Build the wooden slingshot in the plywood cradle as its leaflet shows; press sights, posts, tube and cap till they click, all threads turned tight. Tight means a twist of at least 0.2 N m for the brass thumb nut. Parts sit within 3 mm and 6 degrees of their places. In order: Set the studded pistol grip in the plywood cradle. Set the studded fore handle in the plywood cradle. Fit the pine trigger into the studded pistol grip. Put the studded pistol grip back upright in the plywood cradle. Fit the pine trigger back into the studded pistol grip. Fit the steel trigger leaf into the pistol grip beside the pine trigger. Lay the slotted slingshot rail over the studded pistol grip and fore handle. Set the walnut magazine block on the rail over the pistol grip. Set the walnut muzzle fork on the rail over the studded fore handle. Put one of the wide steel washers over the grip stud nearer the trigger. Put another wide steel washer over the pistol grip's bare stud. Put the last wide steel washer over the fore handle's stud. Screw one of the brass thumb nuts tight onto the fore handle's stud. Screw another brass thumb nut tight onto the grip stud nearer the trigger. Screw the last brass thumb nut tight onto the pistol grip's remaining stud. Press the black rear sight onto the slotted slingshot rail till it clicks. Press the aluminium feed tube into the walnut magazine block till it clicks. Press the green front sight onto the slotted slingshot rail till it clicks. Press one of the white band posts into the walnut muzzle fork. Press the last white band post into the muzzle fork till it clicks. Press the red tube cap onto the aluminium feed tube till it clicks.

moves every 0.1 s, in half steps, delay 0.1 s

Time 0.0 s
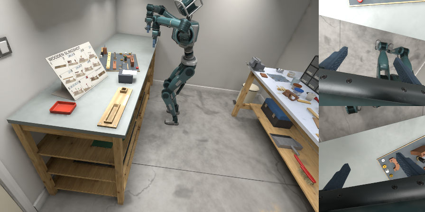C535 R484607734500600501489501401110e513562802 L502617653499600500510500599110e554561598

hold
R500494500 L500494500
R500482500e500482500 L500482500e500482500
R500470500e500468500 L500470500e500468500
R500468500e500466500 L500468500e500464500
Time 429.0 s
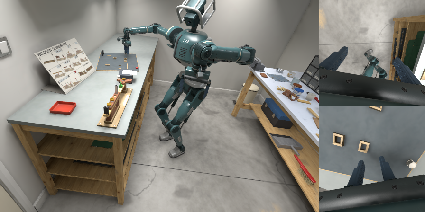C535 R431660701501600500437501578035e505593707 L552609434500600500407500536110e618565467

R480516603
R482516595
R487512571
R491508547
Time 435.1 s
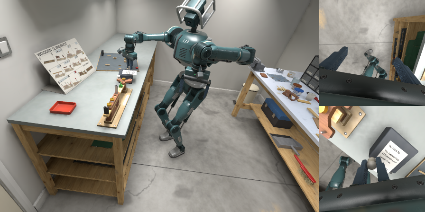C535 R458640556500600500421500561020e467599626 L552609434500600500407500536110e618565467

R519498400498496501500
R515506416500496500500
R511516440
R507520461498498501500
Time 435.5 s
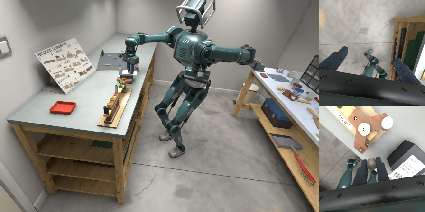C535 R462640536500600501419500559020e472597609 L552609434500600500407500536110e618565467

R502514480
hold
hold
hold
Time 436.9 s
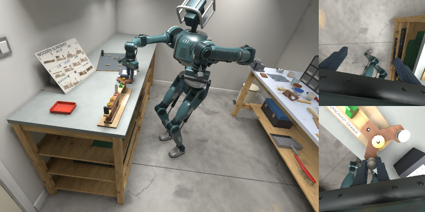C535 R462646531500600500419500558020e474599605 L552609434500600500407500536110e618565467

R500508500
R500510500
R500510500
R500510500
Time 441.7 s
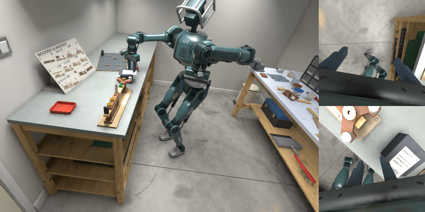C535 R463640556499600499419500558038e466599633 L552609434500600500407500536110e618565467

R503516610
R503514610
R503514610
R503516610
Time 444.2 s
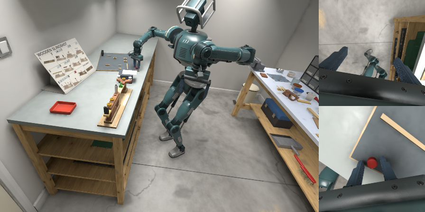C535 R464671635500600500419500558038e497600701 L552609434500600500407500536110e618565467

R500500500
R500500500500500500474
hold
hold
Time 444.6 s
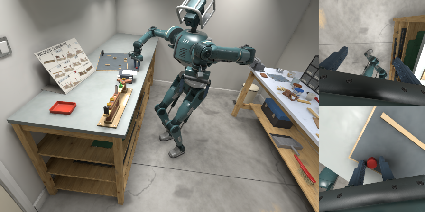C535 R465671636500600500419499558024e497600701 L552609434500600500407500536110e618565467

hold
hold
hold
R500484500
R498468497
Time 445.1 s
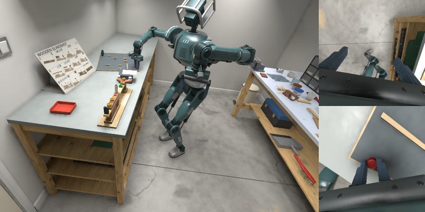C535 R465671636500600500419500558023e497599701 L552609434500600500407500536110e618565467

R494452483500498500500
R492444463500496500500
R484444438500494500500
R478450417500494500500e434514437
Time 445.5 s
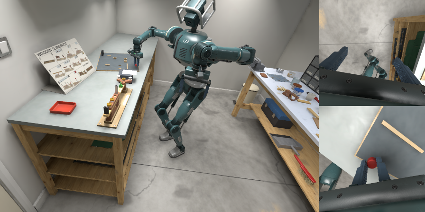C535 R463661630499600500418499557023e492600697 L552609434500600500407500536110e618565467

R475452408499494498500e429512424
R475454408500494500500e433506419
R477454407500492500500
R476456405500492500500
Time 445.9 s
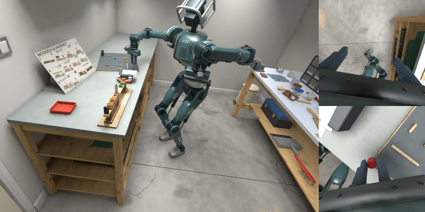C535 R458650611500600500415500553023e478602680 L552609434500600500407500536110e618565467

R476458405500494500500
R474460406500494500500
R473460404498492501500
R475462403498492501500
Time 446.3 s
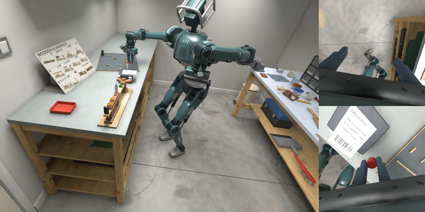C535 R453641591500600501412500548023e469600660 L552609434500600500407500536110e618565467

R475464403498492501500e478468406
R475464403500492500500e485454404
R475464408498494501500e493458406
R478468417498494501500 L500500500
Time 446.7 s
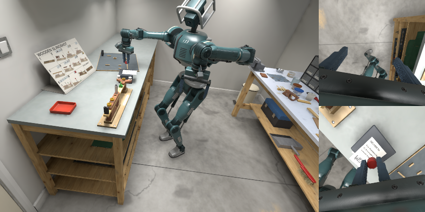C535 R447634570500600501410500543023e465592639 L552609434500600500407500536110e618566467

R485476439
R489486462
R494494483500498500500
hold
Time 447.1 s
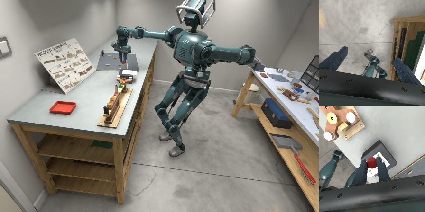C535 R444629558500600500409500541023e466589628 L552609434500600500407500536110e618566467

R500500500
hold
B501501501
B506504509
B516512523
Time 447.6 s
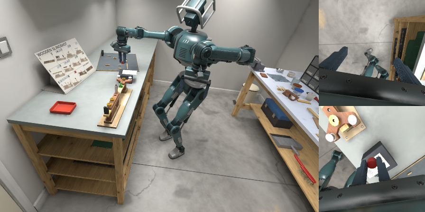C535 R444629558500600500408500540023e465589627 L552609434500600500407500536110e619565467

B528521538
B537528550
B542532558
R500500500501500502500 B543534561
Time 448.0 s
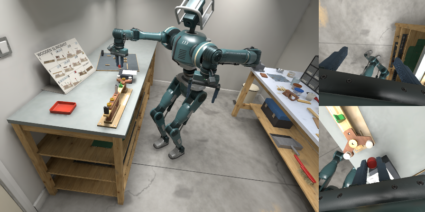C535 R442629528500600500404500529023e454589595 L564609418500600500403500524110e627566458

B541532559
B536528551
B527521539
B516512523
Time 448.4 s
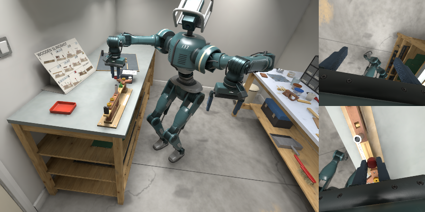C535 R445629488499600501401499513023e446589558 L583610399500600500400500508110e639566449

hold
hold
hold
hold
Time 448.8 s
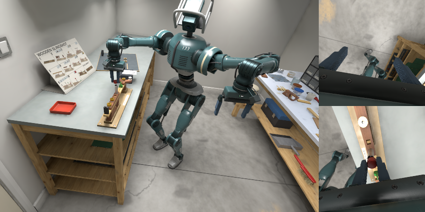C535 R446629482499600500401499510023e445589556 L586609397500600500400500506110e640565449

hold
hold
R500500500
hold
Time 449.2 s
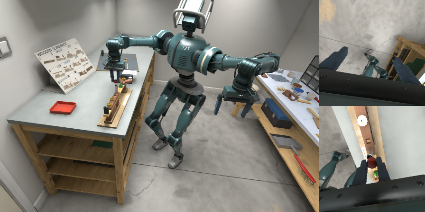C535 R446629482499600500401499510023e446589556 L586609397500600500400500506110e640565449

hold
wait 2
R502502499
R502506496
R504508495
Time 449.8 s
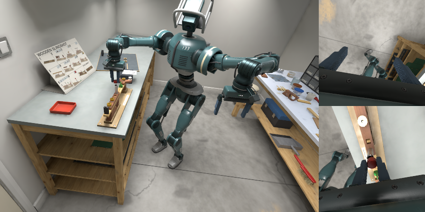C535 R446629482499600500401499510023e446590555 L587609397500600500400500506110e640565449

R504508495501500502500
R502508496
R500510500
R498512501
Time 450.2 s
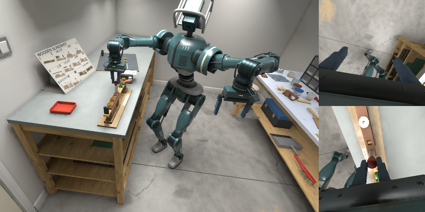C535 R447631481499600501401499510023e446590554 L587609397500600500400500506110e640565449

R500512500
R500512500
R500510500
R500510500
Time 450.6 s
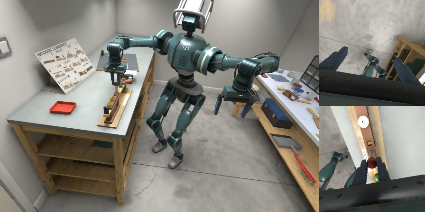C535 R447634481499600501401499510023e446592555 L587609397500600500400500506110e640565449

R500510500
R500508500
R500500500
hold
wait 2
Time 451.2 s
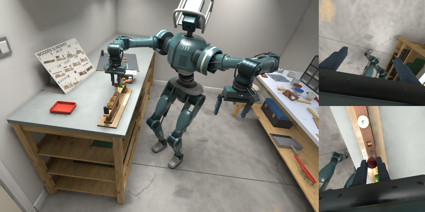C535 R447635481499600500401499510023e446592555 L587609397500600500400500506110e640566449

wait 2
R498502501
R498504501
R498508501
R500512500
R500516500
R500518500
R498522501
R498526501
R498530501
R498532501
R498536501
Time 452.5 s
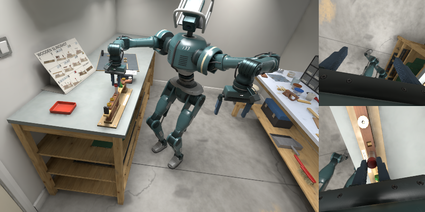C535 R447635481498600500401498510023e446592555 L587609397500600500400500506110e640566449

R498538501
R497502499502500499500
hold
hold
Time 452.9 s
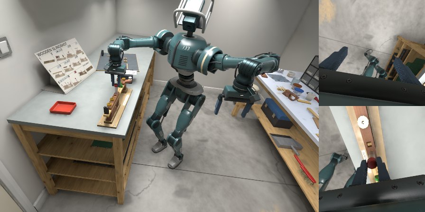C535 R447635481499600500401499510023e446592555 L587610397500600500400500506110e640566449

hold
hold
hold
R501500502500500500511
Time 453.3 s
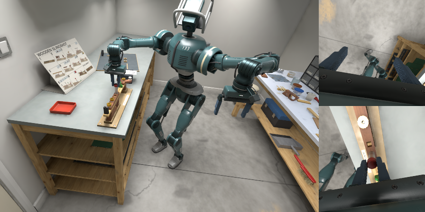C535 R447635481499600500401499510023e446592555 L587609397500600500400500506110e640565449

hold
hold
hold
R500498500
R500488500
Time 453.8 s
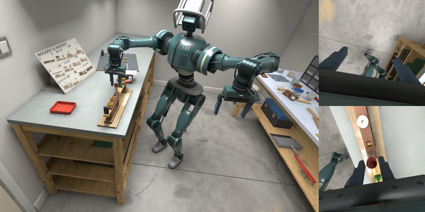C535 R447635481499600500401499510034e446592555 L587609397500600500400500506110e640565449

R502474499
R502456499
R500450500
R500458500
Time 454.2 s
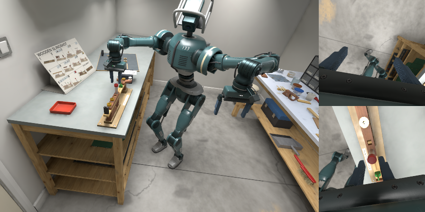C535 R447627481499600500401499510034e446588554 L587609397500600500400500506110e640565449

R500472500e502476496
R500486500
hold
hold
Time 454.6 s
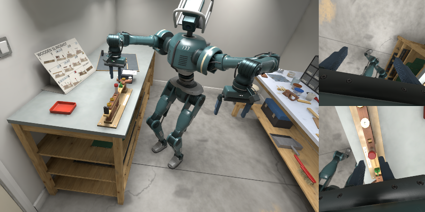C535 R447623481499600500401499510034e446585554 L586609397500600500400500506110e640565449

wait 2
B499499500
B496496503
B491491506
B484485510
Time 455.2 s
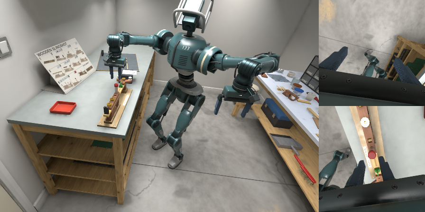C535 R448623482499600500400499510034e447585556 L588610399500600500400500505110e641565452

B478479514
R501498502500500500500 B474473518
B470469520
B467466522
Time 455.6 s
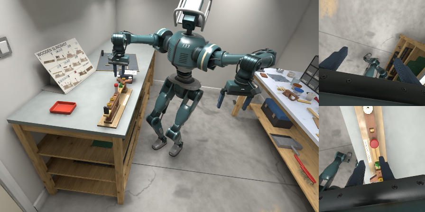C535 R452623492499600501400499505034e447585565 L596609416500600500400500500110e646565471

R499500503 B464464524
B463463525
B463463524
B464464524
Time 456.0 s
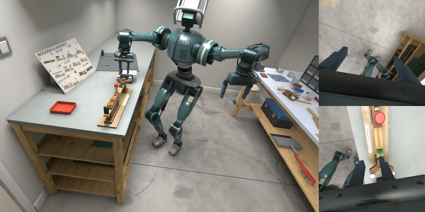C535 R458623506499600500400499498034e448585579 L607609441500600500400500493110e653565499

B466466523
B469469521
B473473518
B478477515
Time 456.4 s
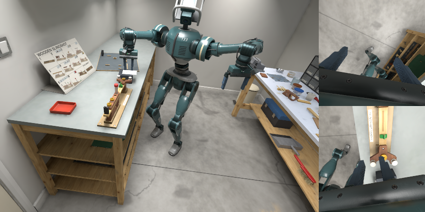C535 R462623519499600500400499491034e447585590 L615609463500600500401500487110e657565524

B483482512
B488488508
B494495504
hold
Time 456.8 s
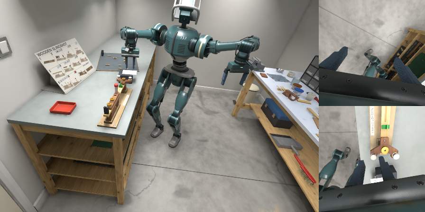C535 R463623524499600500401499489034e447585595 L617609472500600500401500484110e658565534

hold
hold
hold
hold
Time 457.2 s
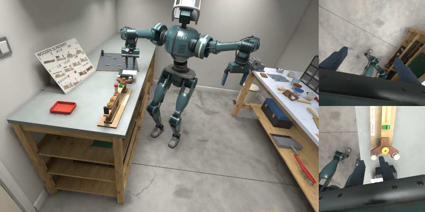C535 R463623524499600500401499489034e447585595 L617609472500600500401500484110e658565534

hold
R489500509
R476500522e482492525
R457502542e468484547
R443504557
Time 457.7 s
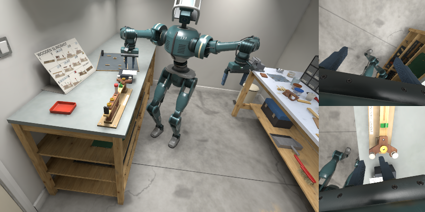C535 R460623527499600500401499489034e443583600 L617609472500600500401500484110e658566534

R432508573
R428512583
R427514588
R430516589
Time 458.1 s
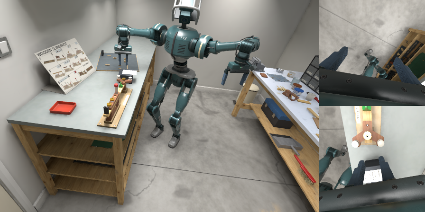C535 R445625543499600500401499489034e434586618 L617609472500600500401500484110e658565534

R435518590498500501500
R439522588495502499500
R440526575484508496500
R444528562473512493500
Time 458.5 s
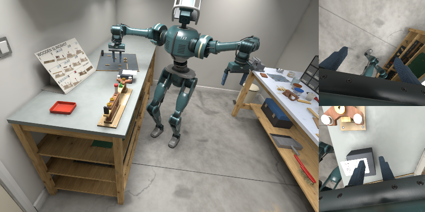C535 R431629561500600497401499490034e429590640 L617609472500600500401500484110e658566534

R448530557468514493500
R450528556465514493500
R452526557465514493500
R452524557465514493500
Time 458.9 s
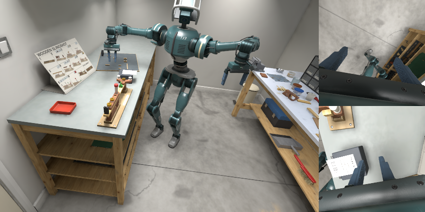C535 R420636573503596473400503500034e432593665 L617609472500600500401500484110e658566534

R455524557464514491500
R457522556464514491500
R457518556465516493500
R456516554465516493500
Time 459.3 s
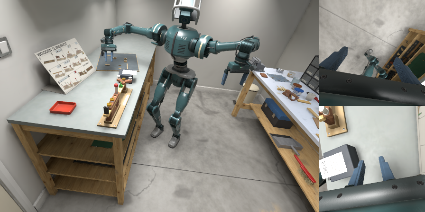C535 R411641586505586449401511508034e440592684 L617609472500600500401500484110e658566534

R456516554465514493500
R453514554464514494500
R452510552464514494500
R452508552464514491500
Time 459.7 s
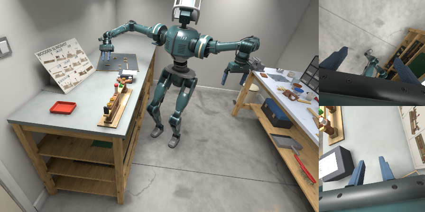C535 R401644597502569428403519515034e447589694 L617609472500600500401500484110e658565534

R452506548464514491500
R449506547465514493500
R447502544464514494500
R445500540464514494500
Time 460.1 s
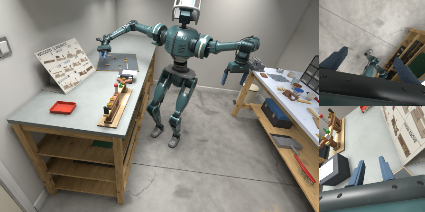C535 R391646608498549413406529519034e448590696 L617609472500600500401500484110e658565534

R441498538465516493500
R437496535464516491500
R432496531463514492500
R429494526464514494500
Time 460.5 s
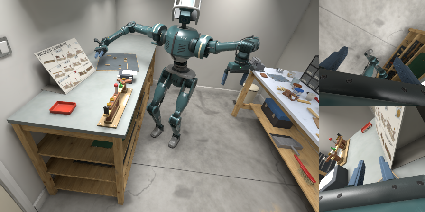C535 R378645616490526404411540520034e443593689 L618609472500600500401500484110e658565534

R429492522468514493500
R436492517471514494500
R451492511479510496500
R465496504486506497500
